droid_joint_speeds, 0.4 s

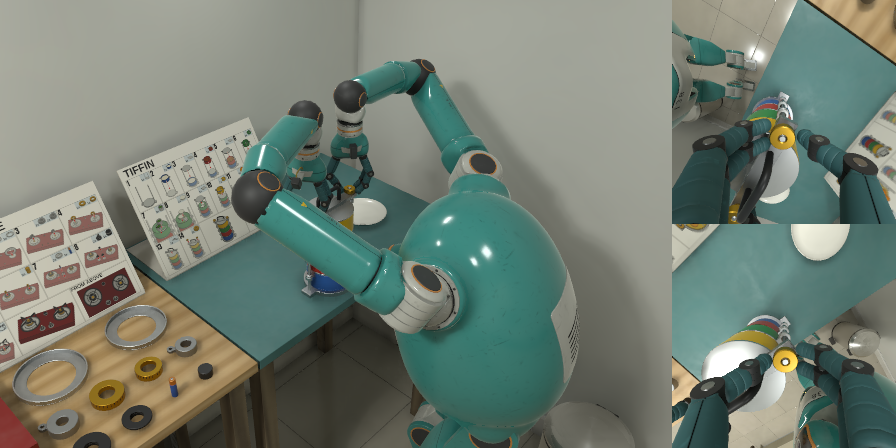R joints 126 72 -69 123 122 -97 -136, 345 -148 1107, 0 -1 -100, -79 -61 0, 26, tips 0 -22 145, 12 21 146, -12 21 146. L joints 136 44 -81 99 -59 89 91, 391 -14 1105, 1 0 -100, 99 11 1, 28, tips 0 23 145, 12 -22 146, -12 -22 146. Torso joints 438. Base. Camera -191 1120 1945, 34 -75 -57, -91 -41 0

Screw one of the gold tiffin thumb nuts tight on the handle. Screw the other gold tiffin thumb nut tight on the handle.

[0.01, 0.00, -0.01, 0.00, 0.00, 0.01, 0.08, 0.85, 0.000, 0.018, -0.005, 0.000, -0.014, -0.005, 0.000, -0.014, -0.002, -0.01, 0.01, 0.02, 0.01, -0.01, 0.01, -0.07, 0.84, 0.000, -0.010, 0.000, 0.000, 0.009, 0.000, 0.000, 0.012, 0.000, 0.000, 0.000, 0.000, 0.000]
